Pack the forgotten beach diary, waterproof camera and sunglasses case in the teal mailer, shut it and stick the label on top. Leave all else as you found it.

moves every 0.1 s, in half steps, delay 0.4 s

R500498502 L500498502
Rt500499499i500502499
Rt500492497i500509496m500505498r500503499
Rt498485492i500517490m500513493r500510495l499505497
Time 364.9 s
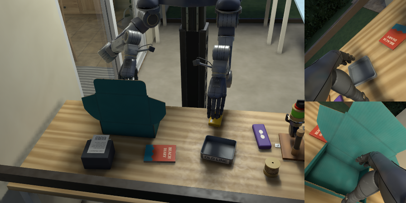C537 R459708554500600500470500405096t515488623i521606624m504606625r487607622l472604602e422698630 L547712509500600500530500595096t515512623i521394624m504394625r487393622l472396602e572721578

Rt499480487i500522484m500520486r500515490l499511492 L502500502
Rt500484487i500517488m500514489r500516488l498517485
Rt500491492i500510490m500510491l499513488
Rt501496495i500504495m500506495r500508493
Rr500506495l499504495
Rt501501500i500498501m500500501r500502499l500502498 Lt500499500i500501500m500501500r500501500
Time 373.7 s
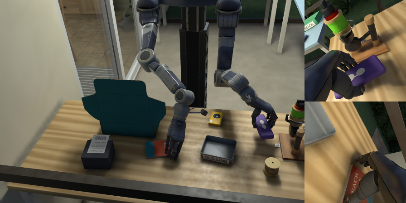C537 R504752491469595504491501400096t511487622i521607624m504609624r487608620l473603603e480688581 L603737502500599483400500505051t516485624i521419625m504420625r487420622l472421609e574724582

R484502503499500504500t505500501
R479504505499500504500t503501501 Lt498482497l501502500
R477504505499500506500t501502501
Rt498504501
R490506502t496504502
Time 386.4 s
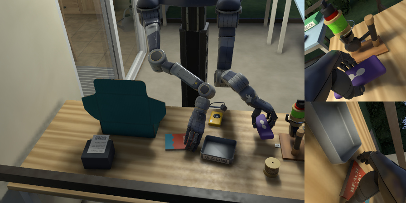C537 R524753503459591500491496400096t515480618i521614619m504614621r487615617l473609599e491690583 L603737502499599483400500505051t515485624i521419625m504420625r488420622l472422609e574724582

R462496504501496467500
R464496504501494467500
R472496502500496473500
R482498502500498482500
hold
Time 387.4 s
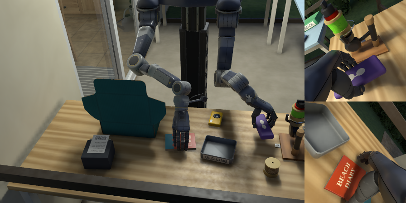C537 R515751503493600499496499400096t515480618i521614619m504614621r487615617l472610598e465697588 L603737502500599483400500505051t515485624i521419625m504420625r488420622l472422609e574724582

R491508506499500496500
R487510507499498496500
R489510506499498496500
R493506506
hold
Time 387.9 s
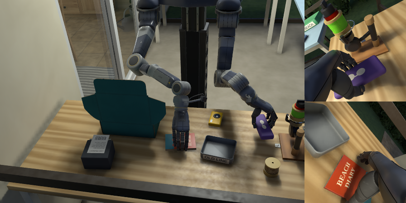C537 R515751503493600499496499400096t515480618i521614619m504614621r487615617l472611598e465697588 L603737502500599483400500505051t516486624i521419626m504420625r488420622l472422609e574724582

hold
Rt500503502i500495503m500496503r500495503l500492506
Rt500511506i500487506m500488505r500488505l500486509
Rt500511506i500487506m500488504r500488504
Rt500511504i500488503m500488502r500489502l500496502
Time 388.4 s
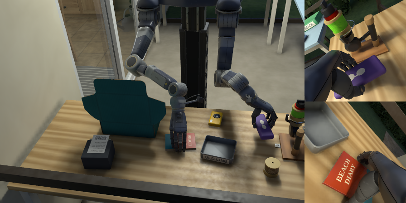C537 R513754504496600499497499400096t515480618i521614619m504614621r487615617l472611598e462699590 L603737502500599483400500505051t516486624i521419626m504420625r488420622l472422609e574724582

Rt500511501i500503498m500495500l500498501
Rt500505502i500498501m500501500r500495500l500501500 Lt499482497r499503500l501501500
Rt500513504i500495502m500500501r500499500
Rt500519505i500489503m500496500r500498501
R500498500t500521504i499489502m500494500r500497501
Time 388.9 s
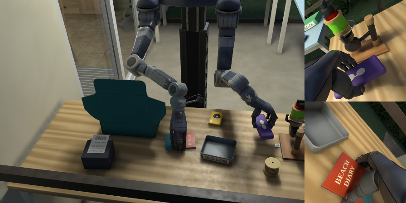C537 R513753504496600499497499400096t515488622i521602625m504601625r487601621l472597606e462699590 L603737502500599483400500505051t516486624i521419626m504420625r488420622l472422609e574724582

R500488502
R500474502t500520504i500491502m500497500
R503452503i500492502
R506440507e491476488
R506446507
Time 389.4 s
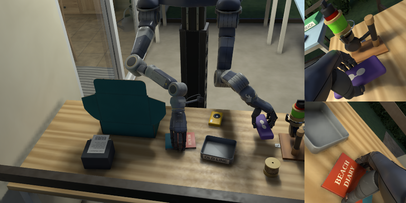C537 R513752504496600499497499400096t515490624i521601626m504601625r487601622l472597606e462699590 L603737502500599483400500505051t516486624i521419626m504420625r487420622l473421609e574724582

R503464505
R503482503
Lt498482497i500509499r501503499l499502501
hold
hold
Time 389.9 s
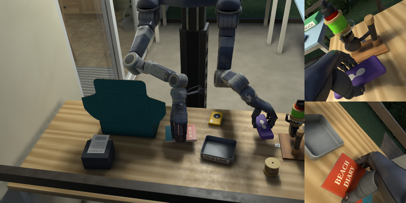C537 R514740505496600499497499400096t515489624i521601626m504601625r487601622l472597606e460694588 L603737502500599483400500505051t516486624i521419626m504420625r487420622l473421609e574724582

R501492514 L493498514500506498500l500501500
R503486530496498501500 L484500528499514496500
R504476556493496504500 L471500545500524492500
R505466579491496504500 L461500558500532490500
R501460588491498504500e461512527 L458502562500534490500
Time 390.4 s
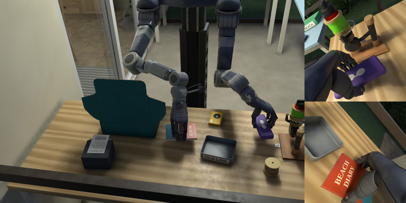C537 R514739506496600499497499400096t515489624i521601626m504601625r487601622l472597606e460694588 L602737503500599483400501507051t515486624i521419626m504420625r487420621l472422609e574725583

R488460587491498504500e459508529 L459504564500534490500
R467464575492500502500e455512537 L459504564498534490500
R448468563494504499500e450512544 L459502564495536489500
R425470549498506498500e444510551 L459502564495534489500
R408472539498508498500e440508562 L459504564496534491500
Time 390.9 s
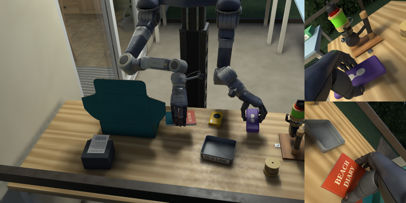C537 R514730525493599490500490401096t515489624i521601626m504601625r487601622l472597606e450699595 L593738518504598482407510535051t515486624i521419626m504420625r487420621l472421609e577732602

R401476532500508498500e441506568 L459504564496534491500
R400478528501510496500e446504571 L459502564496534491500
R398482522503510497500e453500568 L461504564494534491500
R398488518508510498500e460494560 L461504564492534493500
R398498510512512499500e468490548 L461504564492534493500
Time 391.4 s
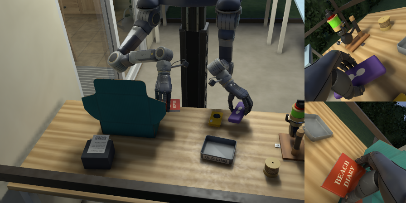C537 R493722538494599486494486401096t515489624i521601626m504601625r487601622l472597606e435702611 L581739535507597476425521563051t515486624i521420626m504420625r487420621l472421609e587734627

R402506503514512499500e474488539 L462502560494534493500
R418520500514510499500i500493502m500496501r501498500e482494531 L460498550495534495500
R436536500510508500500e492504528 L457492538496534499500
R461552500506504499500e502518528 L456484524500534500500
R482566502504502499500e512528526 L453478508504532501500
